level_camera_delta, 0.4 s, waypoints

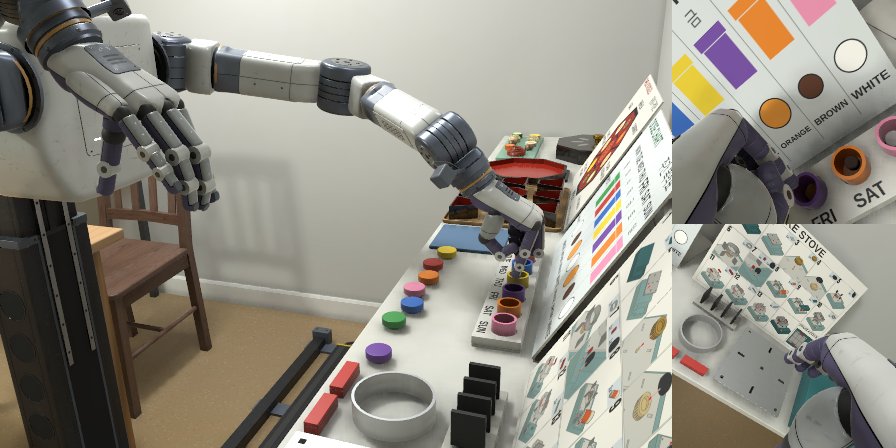R -181 157 576, 0 100 0, 92 0 -38, 96, tips 15 -12 123, 21 106 124, 4 106 125, -13 107 122, -28 104 102. L 254 395 878, 4 100 -1, -92 4 38, 0, tips 21 -44 80, 17 -48 125, 6 -44 74, -10 -40 66, -22 -39 59. Base. Camera 459, -2 33 94, 100 5 0

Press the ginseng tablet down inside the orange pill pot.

R500500500500500500500 L502498498501500502500t500500500i500500500m500500501r500500500l500501501 B500501500
